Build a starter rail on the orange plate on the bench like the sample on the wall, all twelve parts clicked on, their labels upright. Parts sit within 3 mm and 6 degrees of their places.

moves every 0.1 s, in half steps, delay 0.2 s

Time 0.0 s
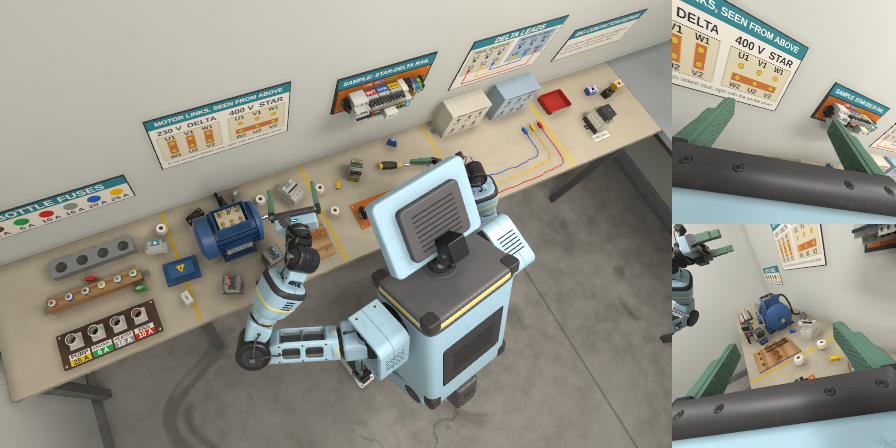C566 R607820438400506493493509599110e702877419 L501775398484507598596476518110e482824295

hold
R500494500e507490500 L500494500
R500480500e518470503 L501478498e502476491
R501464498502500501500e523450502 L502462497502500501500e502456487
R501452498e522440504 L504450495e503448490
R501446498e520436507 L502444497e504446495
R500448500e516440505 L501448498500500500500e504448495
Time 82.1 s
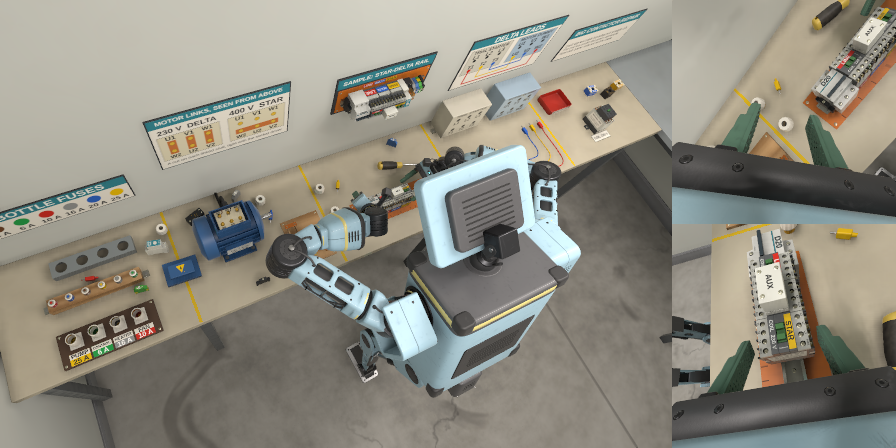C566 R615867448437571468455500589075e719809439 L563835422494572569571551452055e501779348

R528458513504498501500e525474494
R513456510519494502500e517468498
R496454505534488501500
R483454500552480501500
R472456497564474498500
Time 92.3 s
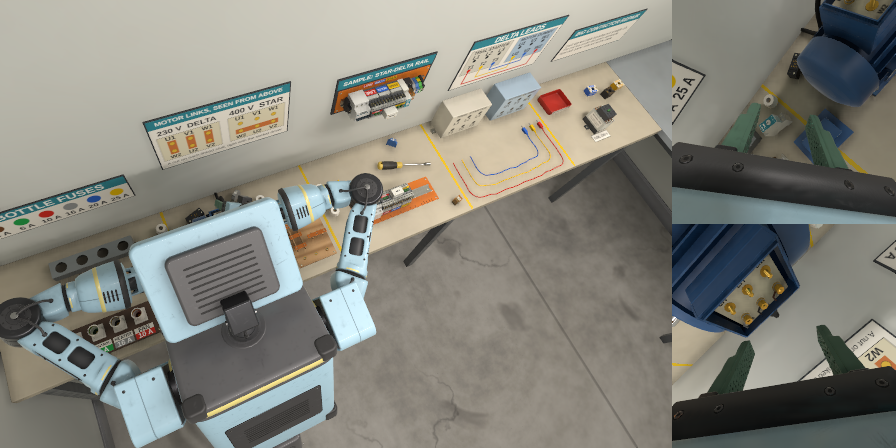C566 R454825403452571551413455481075e555778398 L413835375494573569571551452055e350779301

hold
hold
hold
hold
hold
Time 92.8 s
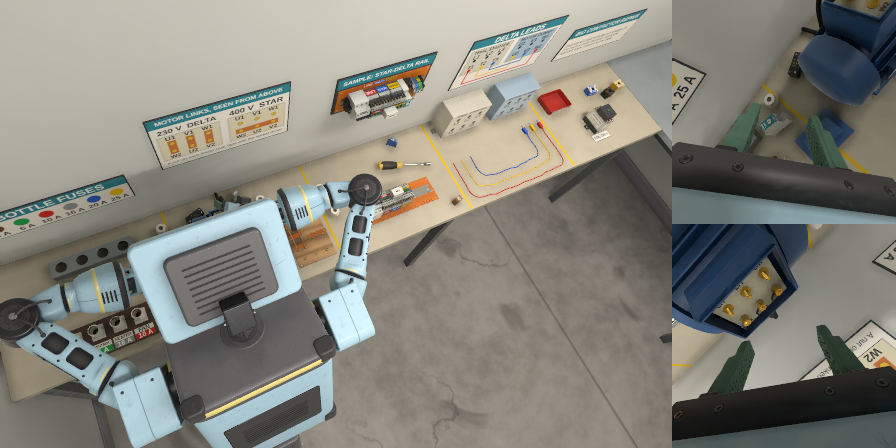C566 R454825403452571552413455481075e554778397 L412835375494573569571551452055e349779300

hold
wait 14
L497502530492504497500
L495506564483508492497
L492508591475512494500
L490512604472514497500
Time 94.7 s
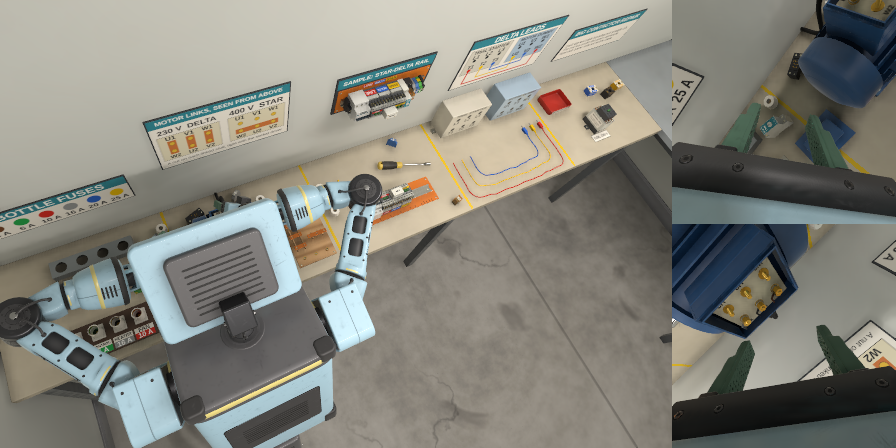C566 R454825402452571552413455481075e554778397 L411836379497575566571548449053e350778301

L486520609475514506500e555492573
L486534606483514512500e559506574
L492558594492520497500e539542551
L501582573496526475500
L505590541498526459500
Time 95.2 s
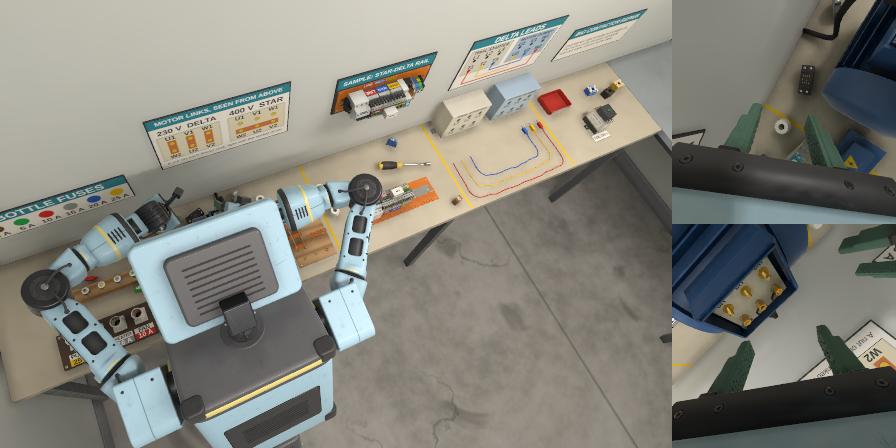C566 R454825403452571552413455481075e554778397 L408842408503587548562536431052e362777318

L510588513498526449500
L512584501498524446500
L514582498495522449500
L517574500497518460500
L519556504500510477500
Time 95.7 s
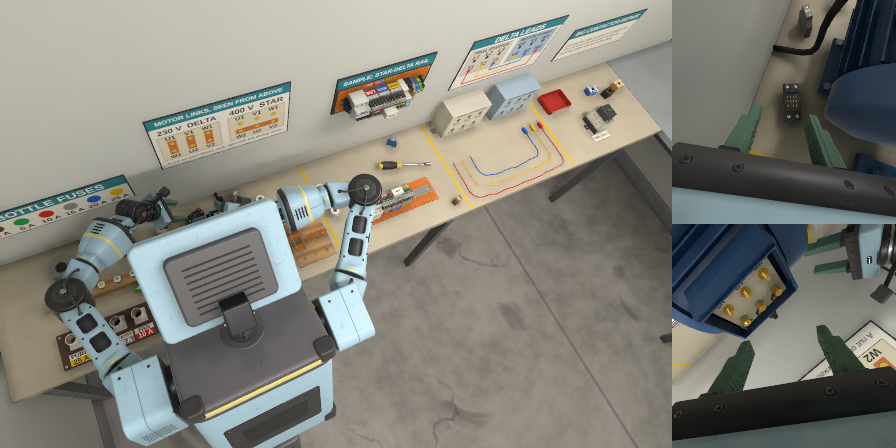C566 R453825403452571552413455481075e554778397 L410865415550577540554509416052e364804320

L516534505500504490500
L509514502
hold
hold
L505506504500496500500
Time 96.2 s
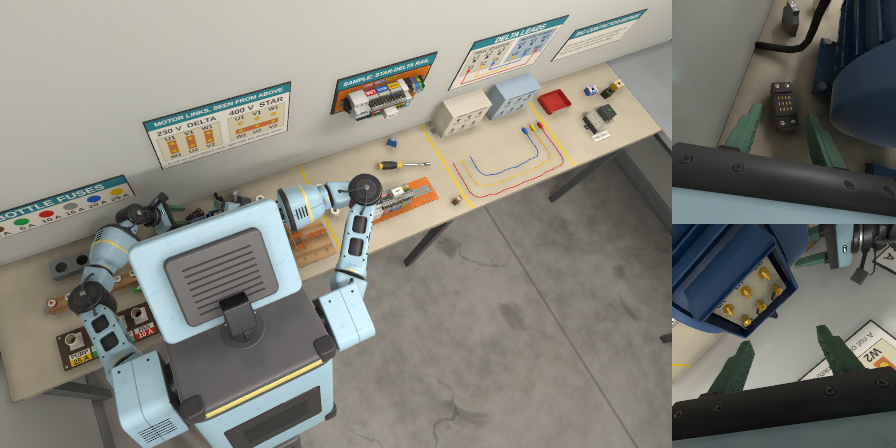C566 R454825403452571552413455481075e554778397 L414876416564568536549500413052e372819322

L512512507502494501500
L518518509
L520520510499498502500
L519520512
L517518510
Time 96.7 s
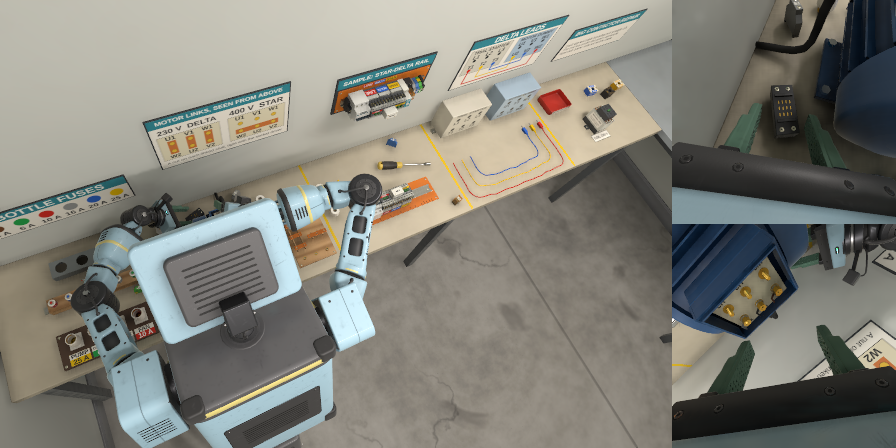C566 R454825403452571552413455481075e554778397 L417879418562568538551501414052e373820323

L511514508
L510510507
hold
L503502500
hold
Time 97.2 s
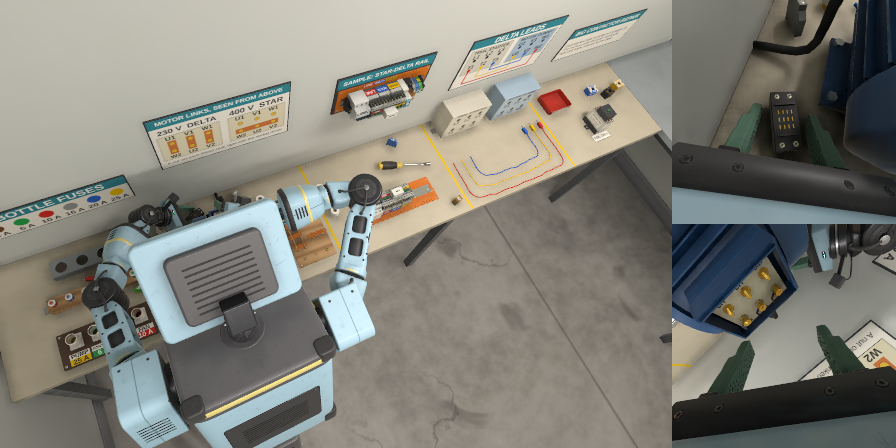C566 R454825403452571552413455481075e554778397 L420883420562569538551501414052e379822326

L500500500500500500465
hold
L500500500
hold
hold
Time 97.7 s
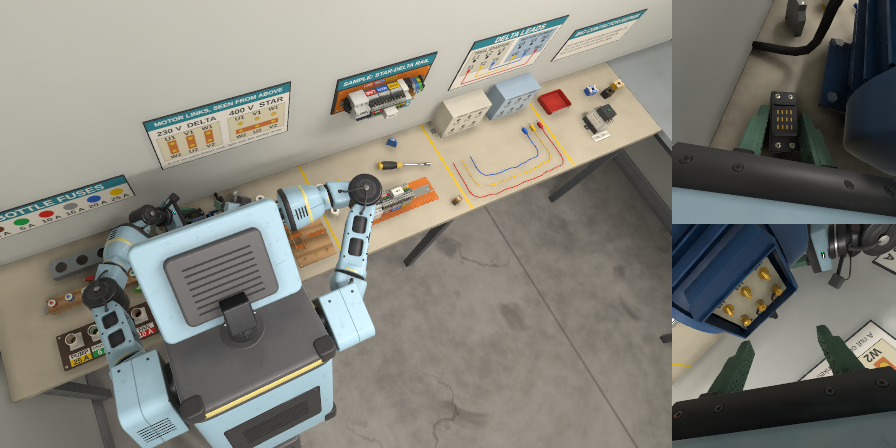C566 R454825403452571552413455481075e554778397 L420883420562569538552501414028e379822326

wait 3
L486484492
L472468484
L469454484499496504500
L474450485497488510500
L471446488497478520500e446426482
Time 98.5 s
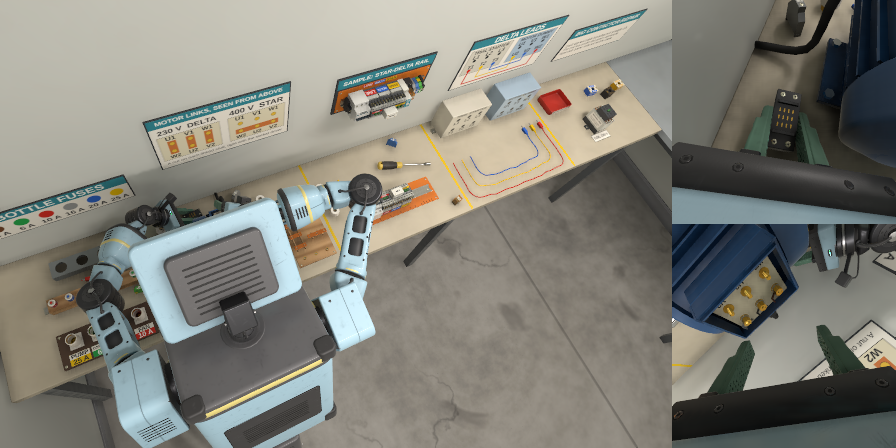C566 R454825403452571551413455481075e554778397 L417879418562569538552501414027e375820324

L467448488498470526500e452400487
L461452486498464529500e464392491
L453466483504464528500
L447486478506464525500
L444488478509464522500
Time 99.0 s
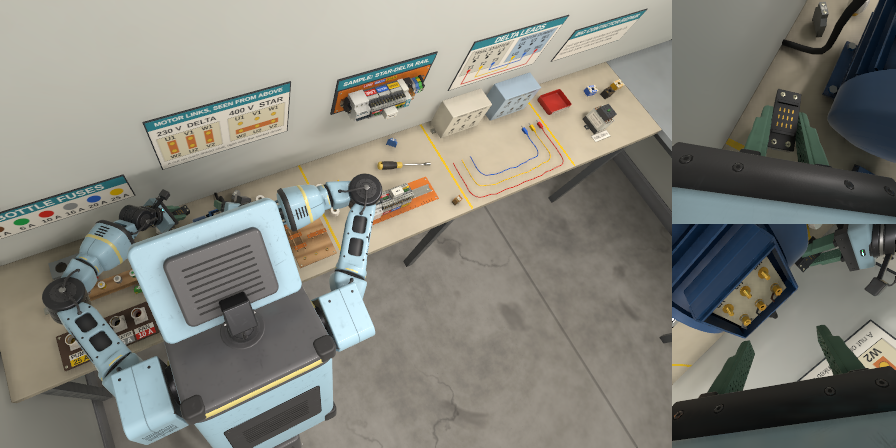C566 R454825403452571552413455481075e554778397 L408865415537579548569512428027e362799319

L442490477512462521500
L438492473517458518500
L435490474521456516500
L424490468522450507500
L408492456522442491500e464530441
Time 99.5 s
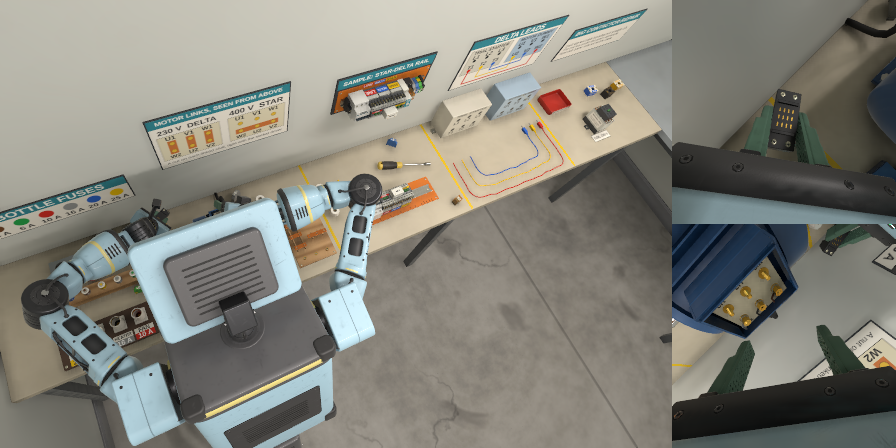C566 R454825403452571551413455481075e554779397 L393862407500578562584533458027e356789312

L396496445520436477500e461524429
L394496441517434468500e463522423
L394500441516434462500e467520421
L397498444519436462500e473514422
L399500442521436461500e478512426
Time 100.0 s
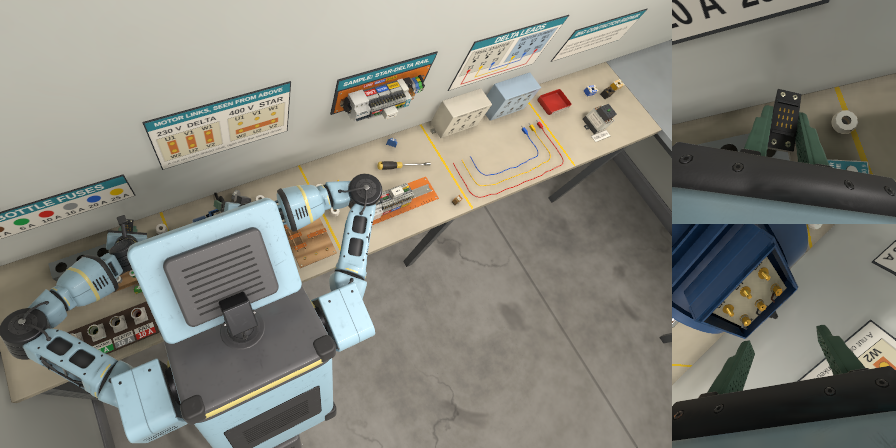C566 R454825403452571551413455481075e554779397 L368860394471569567595525516027e346796295

L400500440521434461500e483510430
L400498440523434462500e487508433
L397498441526434465500e491504436
L397500438527436468500e494502441
L397500438526436472500e497500448
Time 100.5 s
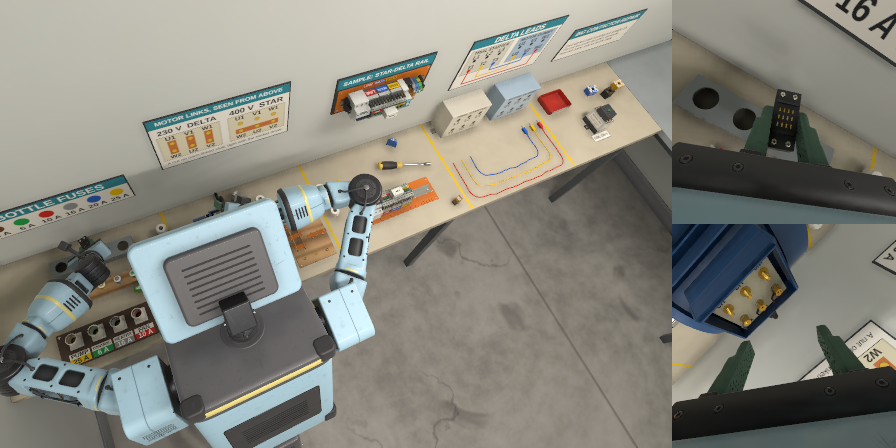C566 R454825403452571552413455481075e554779397 L339860377457569558569484570027e341799275

L397500438515434474500e498496469
L402506434494434475500e499492502
L407508433474434481500
L413512435460434490500
L423518440456436499500
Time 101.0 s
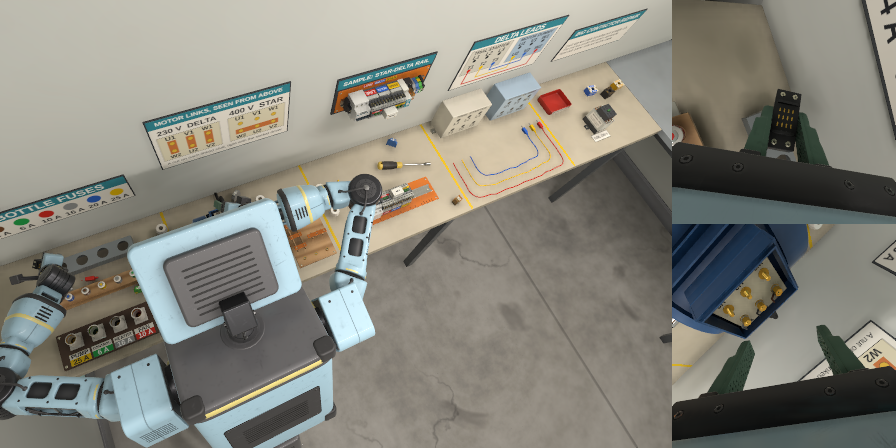C566 R454825403452571552413455481075e554779397 L311860359444574537508460591027e340799264

L437530448457444508500
L449542455460452513500
L472552471466462515500e534530598
L492556487475472516500e541536588
L501550498486486512500e534536558
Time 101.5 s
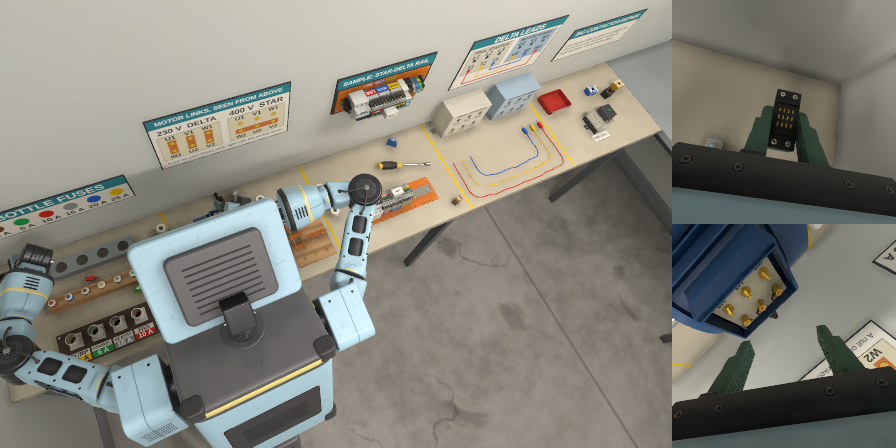C566 R454825403452571552413455481075e554778397 L292868342441577475454494589027e344803285

L502542501
L501526498499500502500
hold
hold
hold
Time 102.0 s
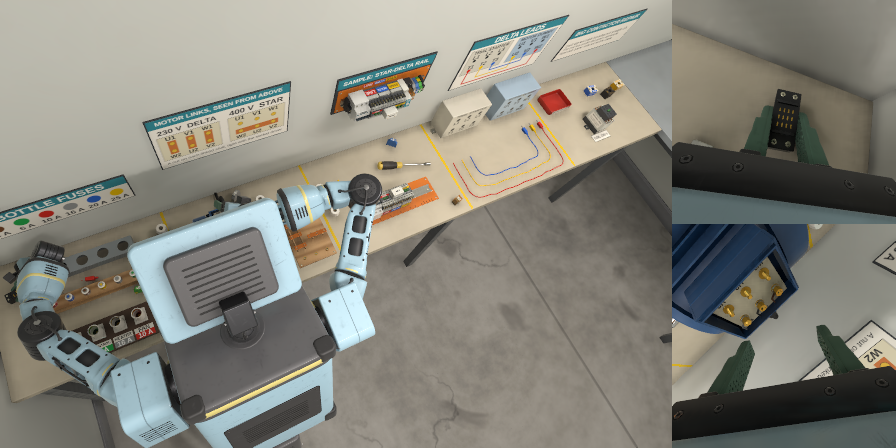C566 R454825403452571551413455481075e554778397 L291880340440568458442500582027e351810299

hold
L500506503500500497500
L501510506
L501510506
L500510503500502500500
L500510500
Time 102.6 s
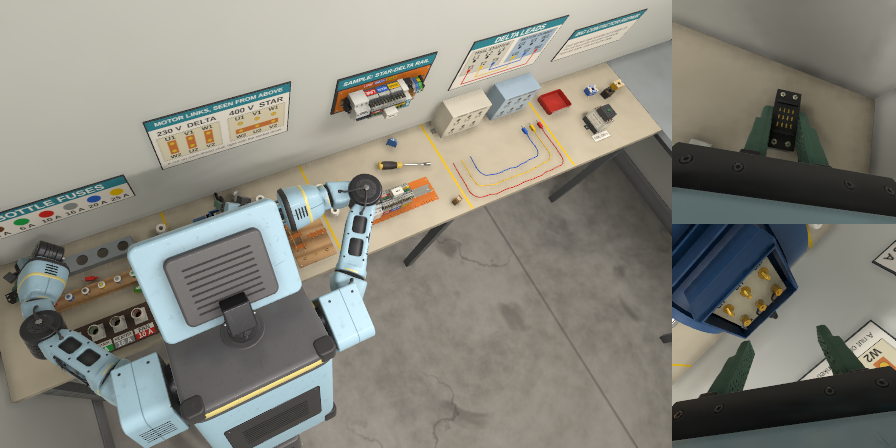C566 R454825403452571552413455481075e554778397 L291881341441569458442501582027e351811300

L500508500
L500506500
L500508500
L500500500
hold
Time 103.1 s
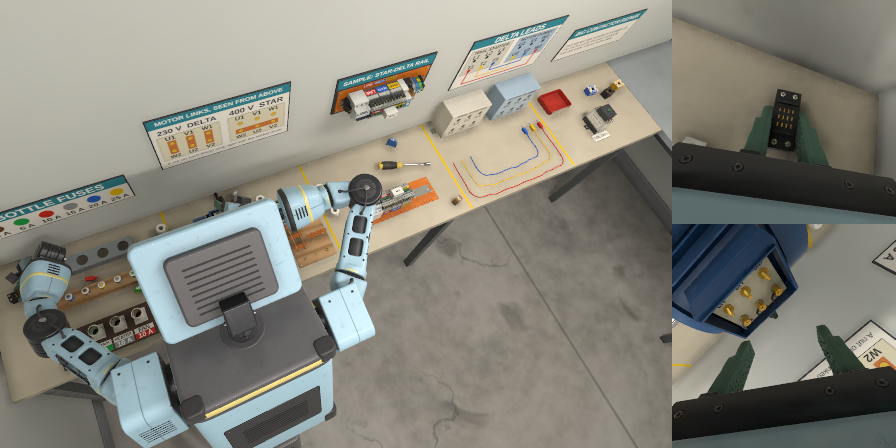C566 R454825403452571552413455481075e554778397 L291883341441569458443500582027e352812301

hold
hold
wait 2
L500500500500500500517
hold
hold
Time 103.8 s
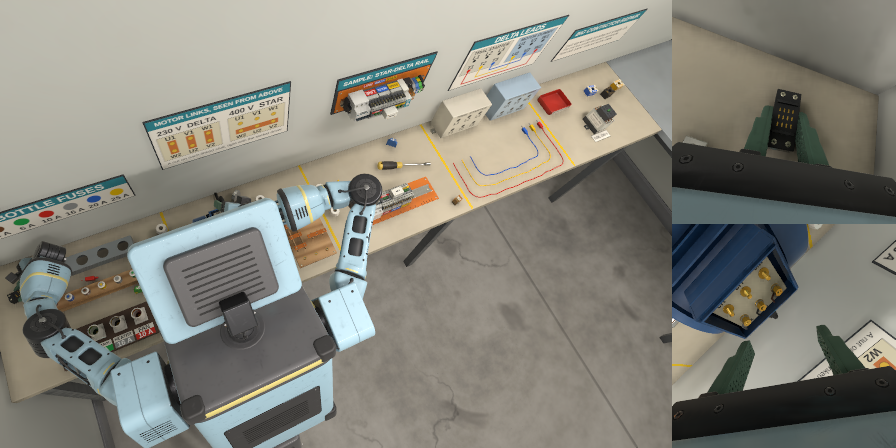C566 R454825403452571552413455481075e554778397 L291883341441569458443501582027e352812300

hold
hold
hold
L514484508
L527468518
L530460520
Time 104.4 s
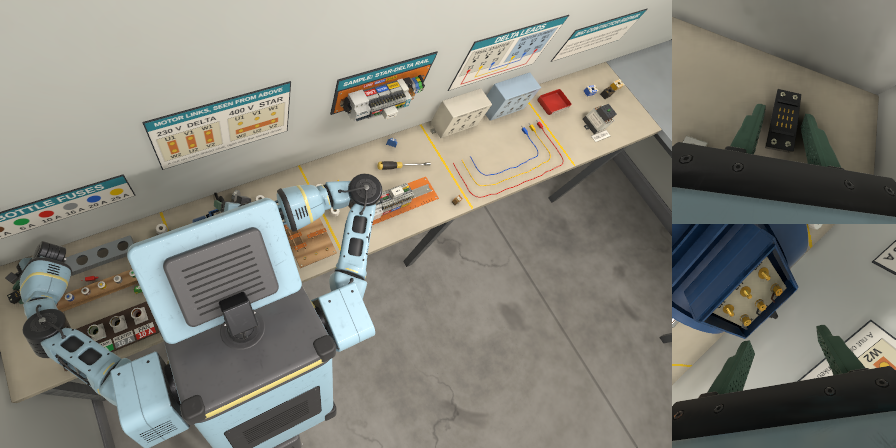C566 R454825403452571552413455481075e554778397 L291882341441569458443501582044e352812300

L528462513500502497509
L513472502496516485500
L500486493492532471517
L493496490491546461500
L493502492492556457513
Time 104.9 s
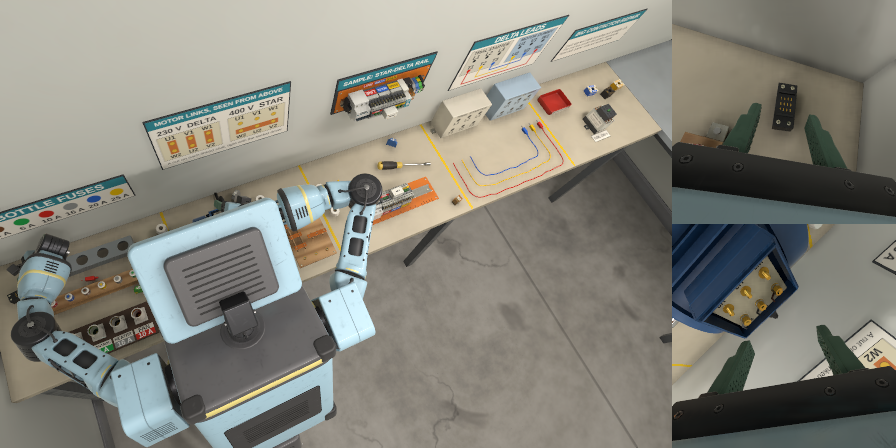C566 R454825403452571551413455481075e554778397 L297873345443573462451506587060e349806297

L495502496494564458500
L497502498497568460506
L497502498499568464500
L495502496503570470500
L495502496506574475500
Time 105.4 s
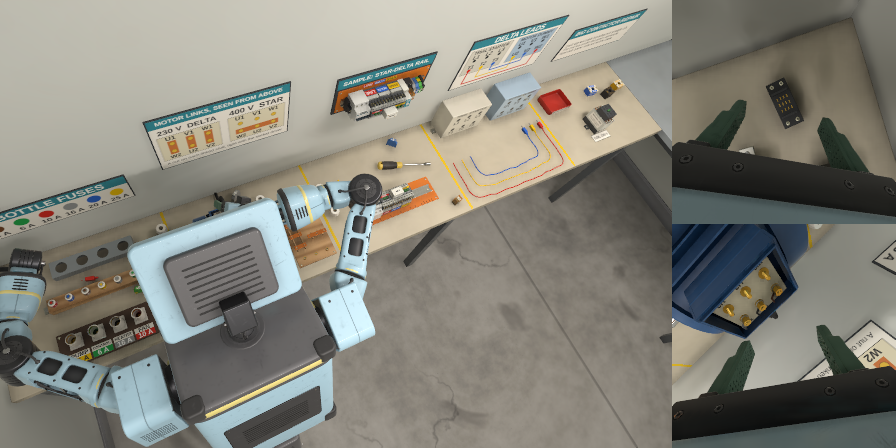C566 R454825403452571551413455481075e554778397 L296874343460591487511519597086e343801282

L496502495508574479500
L496502495510570483500
L494504495512562487500
L489512494509542492500
L486520492505522496500
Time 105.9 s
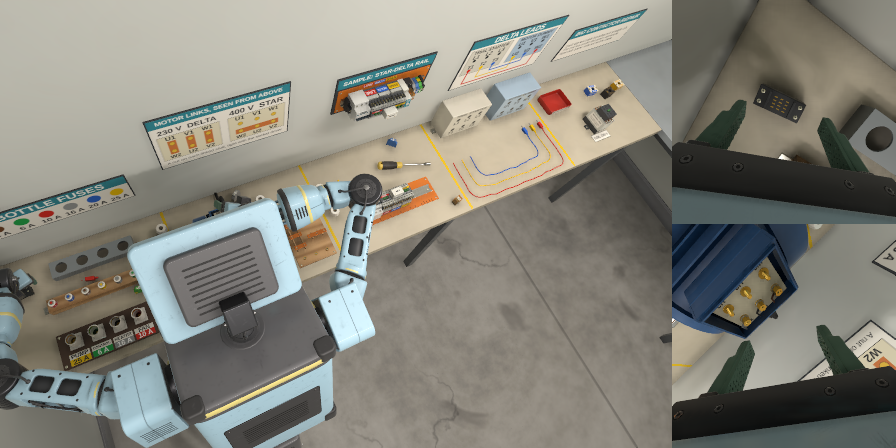C566 R454825403452571551413455481075e554778397 L294874342480597515572504569086e341800269

L491514496503510500500
hold
hold
hold
L499516504
L497532508
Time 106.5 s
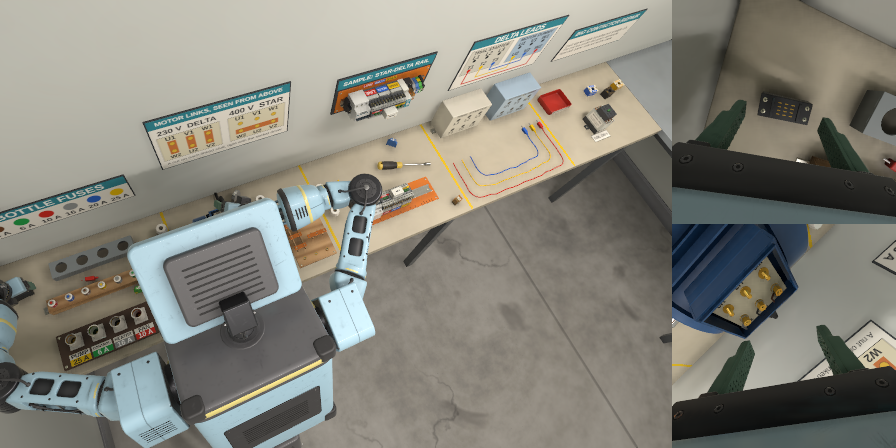C566 R454825403452571552413455481075e554778397 L292877341486597522583500557086e341802267

L497536508
L497528508
L498514503499500502500
hold
L500500500
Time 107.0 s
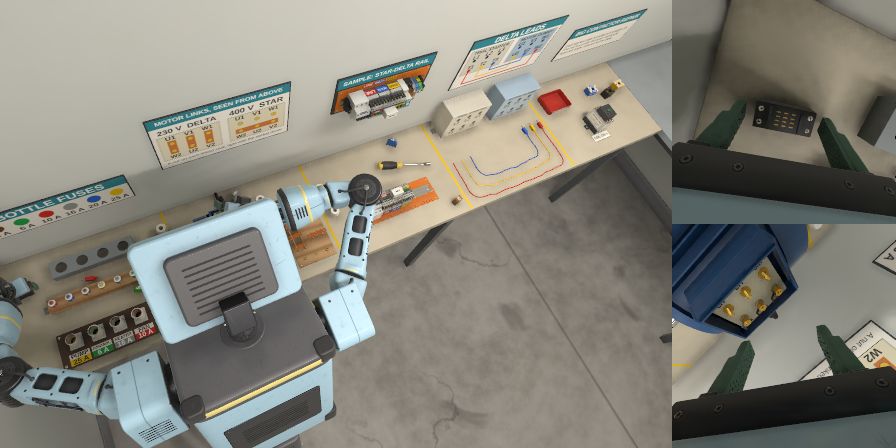C566 R454825403452571552413455481075e554778397 L291883342486597522582500557086e341805271

hold
L500500500500500500468
hold
hold
hold
hold
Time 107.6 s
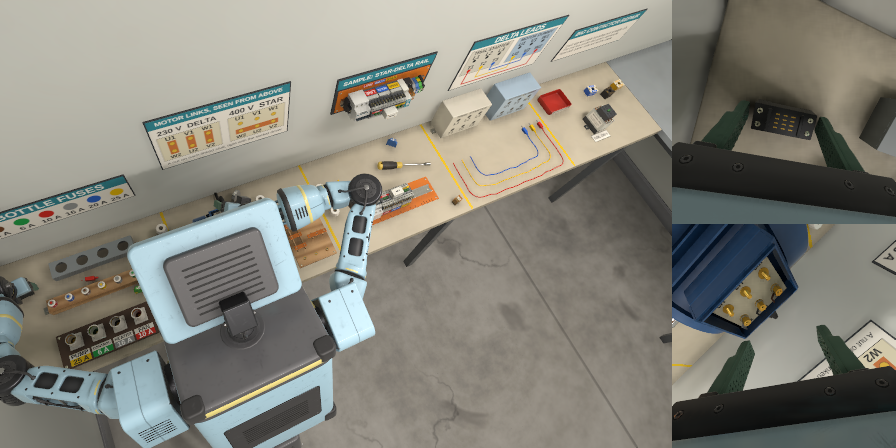C566 R454825403452571552413455481075e554778397 L292884343485597521583501556071e342805271

hold
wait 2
L508480503e496484495
L517458510503500500500
L540446523506498499500
L562448534509496502500
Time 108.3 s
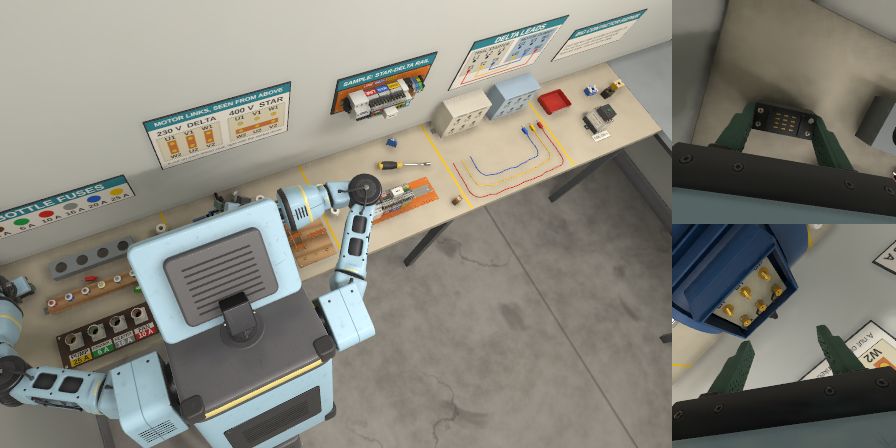C566 R453825403452571552413455481075e554778397 L293881343485596521582500557063e341804271

L578444543513494502500
L586442549517490500500
L589442551518490499500
L589442551520490500500
L587442550522490501500e499486502
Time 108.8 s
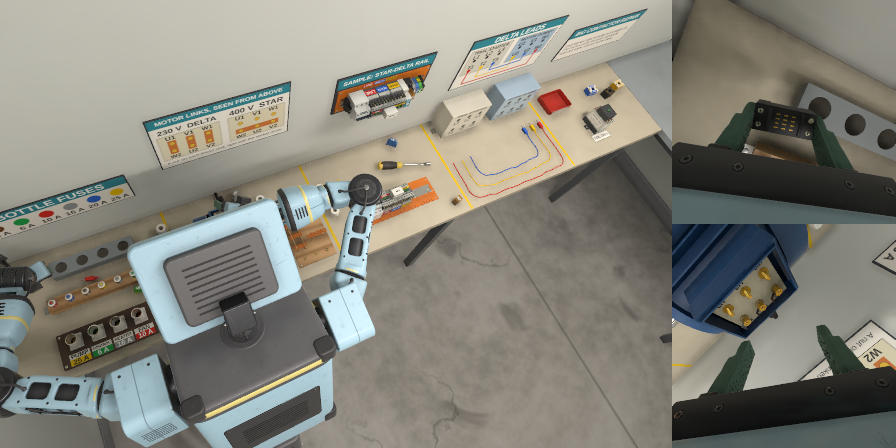C566 R454825403452571552413455481075e554778397 L312865354482593532579495561063e340798264

L587440550523490500500e500486507
L587440550524488498500e500494513
L589442551524488498500e500494523
L589442551523490500500
L587438550523490500500
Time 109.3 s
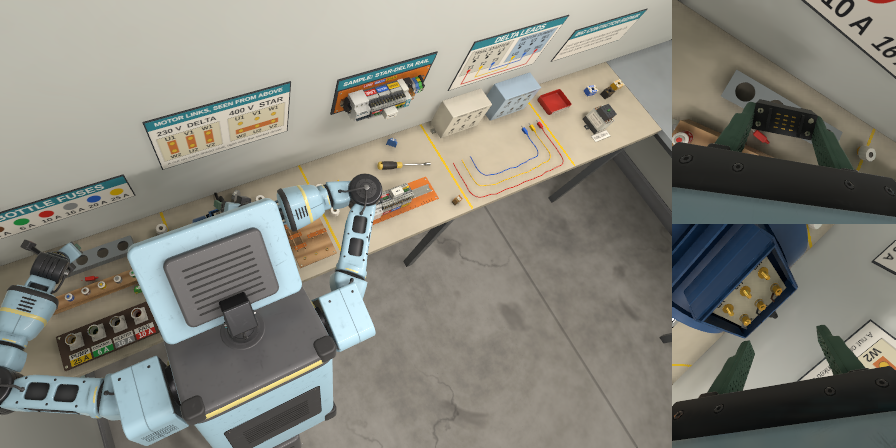C566 R454825403452571552413455481075e554778397 L336849369477584549572481567063e340795265

L587440550521492498500
L586442549520492497500
L583444547517494498500e512490561
L576450542514496498500e513486560
L559460531511496498500
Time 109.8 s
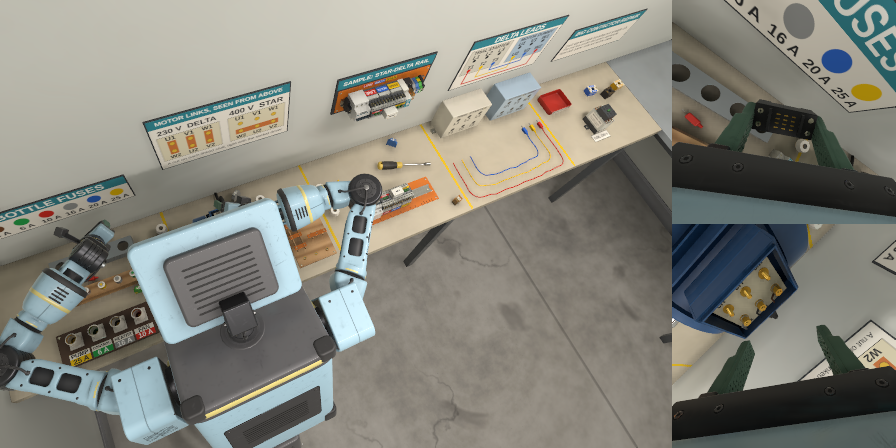C566 R454825403452571552413455481075e554778397 L360833383473574562566467567063e341795277

L539474521
L519486512503500500500
hold
hold
hold
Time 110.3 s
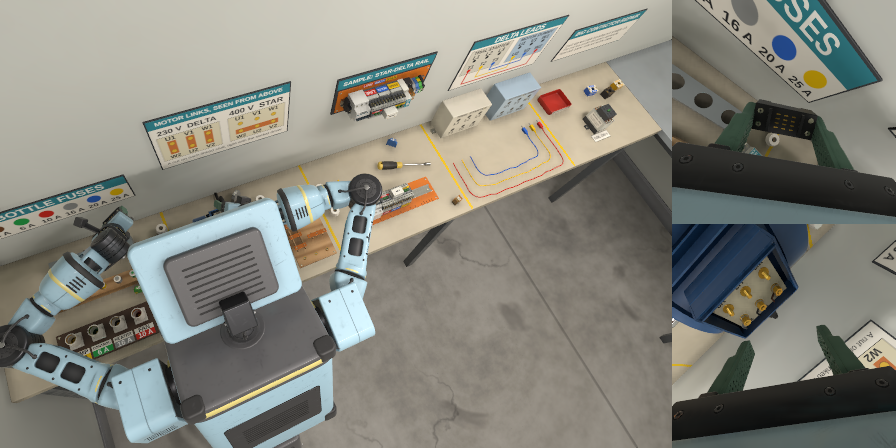C566 R454825403452571552413455481075e554778397 L372825390472569567565462566063e344792289

hold
B499502505
B496506518
B492512535
B488518550
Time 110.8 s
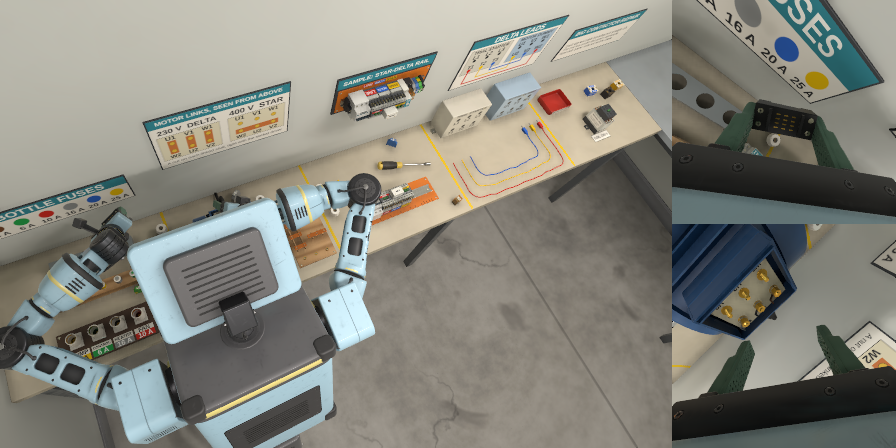C566 R452825402452571551413455480075e553778398 L370825388472569566564462567063e344793288

B485521559
B485521560
B487518554
B490514542
B494509525
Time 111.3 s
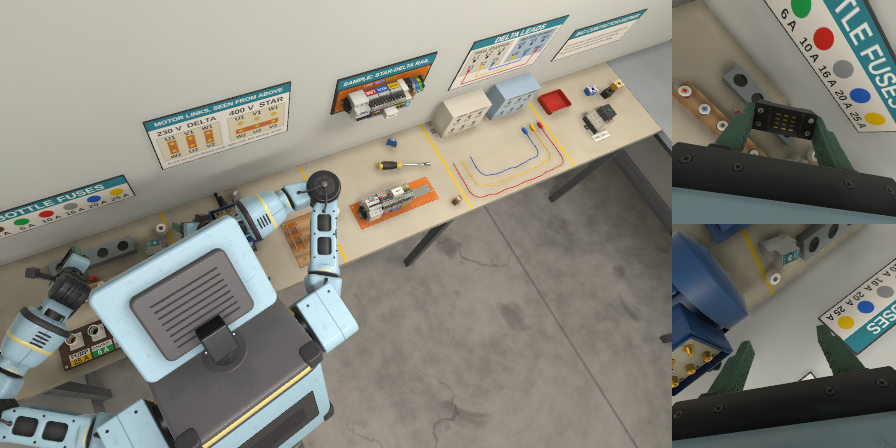C566 R422825381443571540419455463075e525778398 L345825351459569560549462578063e339793251

hold
hold
hold
hold
hold
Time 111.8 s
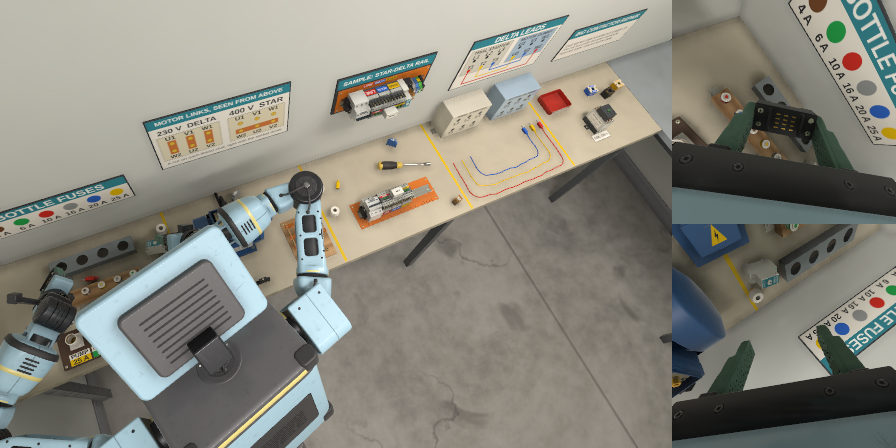C566 R414825374440571537421455458075e512778397 L339825339455569557544462581063e340793235

R484522505495502494500
R468546513490504487495
R453566520484504485500
R443576523481506486493
R443582523478508479500
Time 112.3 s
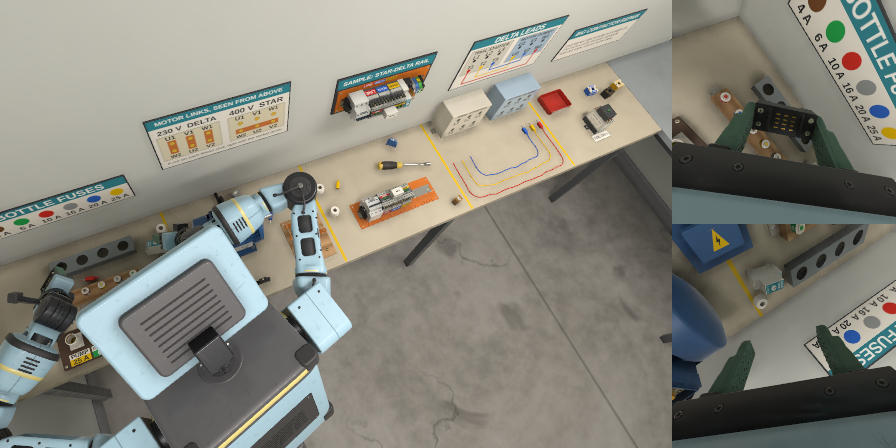C566 R410832376445577534418458462070e508780396 L339825339455569557544462581063e340793235

R447580521474510471500
R457568518472508464500
R466556512471506458500
R474548508473506460500
R478546506475506464500
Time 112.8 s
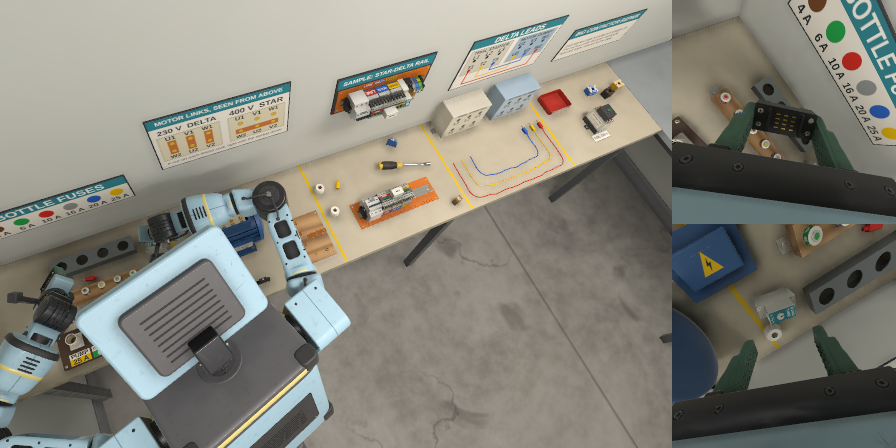C566 R395853381472594517406476477067e488788392 L339825339455569557544462581063e340793235

R480542507480504470500
R485538506489502482500
R492532507496502492500
R496518505
R500506503
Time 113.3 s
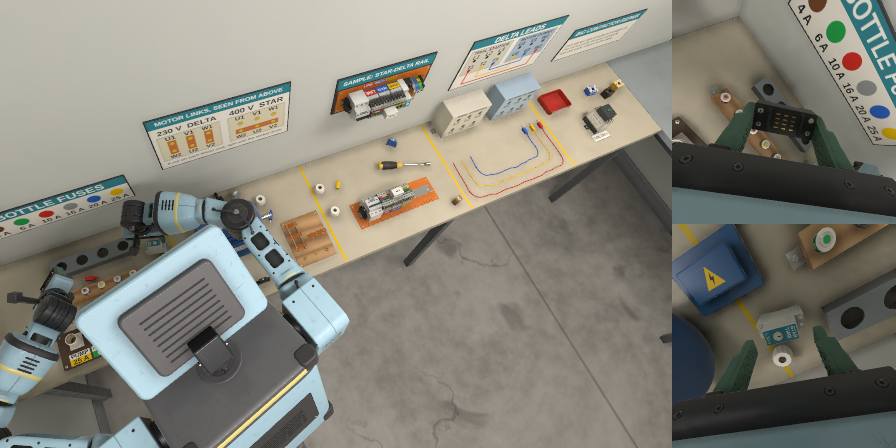C566 R390865382500600500402500482067e467796380 L339825339455569557544462581063e340793235

hold
hold
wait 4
R503510502500496500500
R505522504500490500500
R506532502500492500500
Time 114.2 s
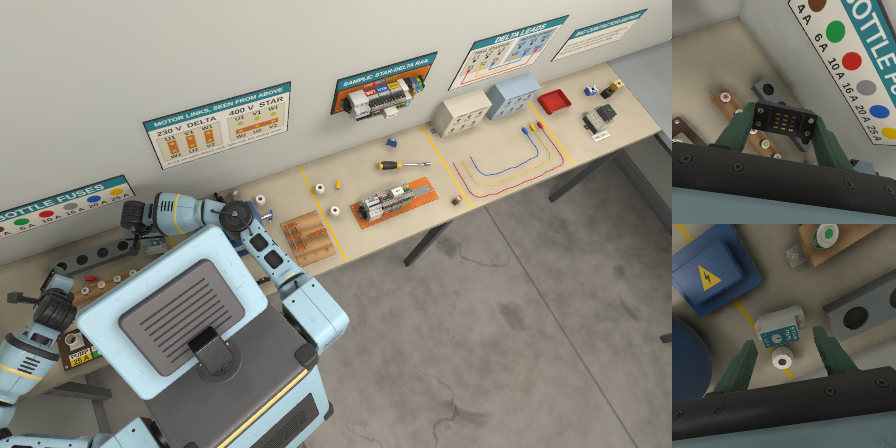C566 R390866383500600500402500483067e466797379 L339825339455569557544462581063e340793235

R503532502500496500500
R503526502
R502518501
R500510500
hold
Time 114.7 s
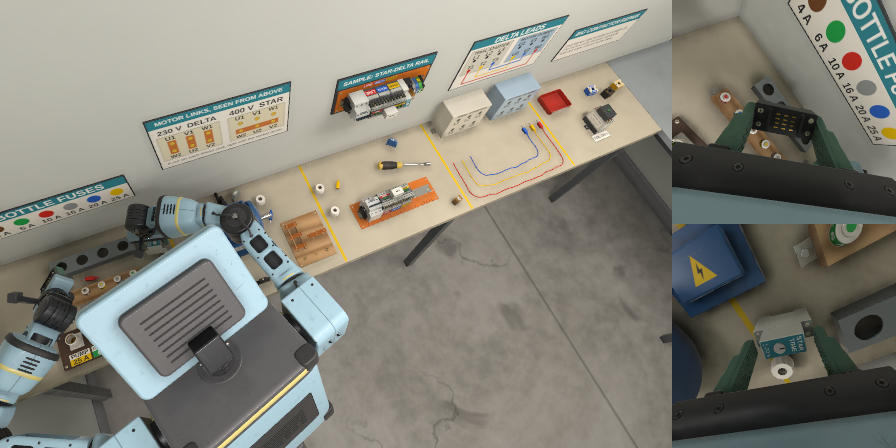C566 R391874383500600500403500477067e467801379 L339825339455569557544462581063e340793235

hold
R500500500500500500467
hold
hold
hold
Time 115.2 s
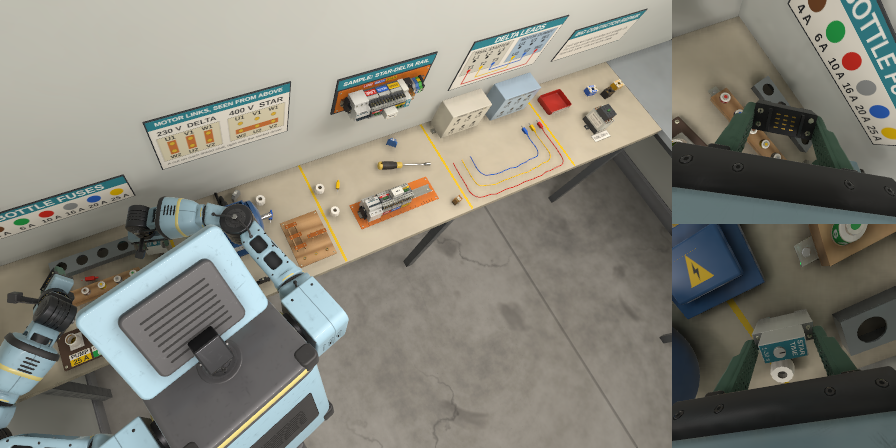C566 R391875383500600500403500477058e467802379 L339825339455569557544462581063e340793235

hold
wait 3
R503476500
R504452501502502504500
R509426504509506514500
R515412506516508525500
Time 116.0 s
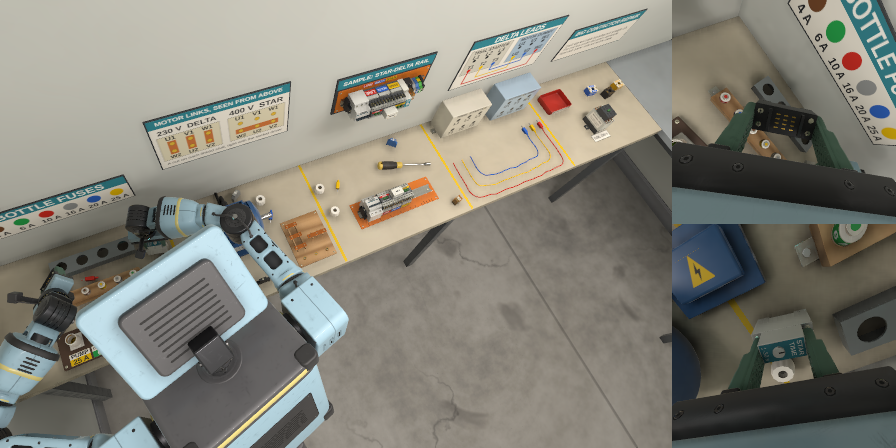C566 R391873383500600500403500477044e467801379 L339825339455569557544462581063e340793235

R519396512523512537500e583432549
R519392512525514544500
R520388510526514549500
R520384510528514553500
R520388510524514548500
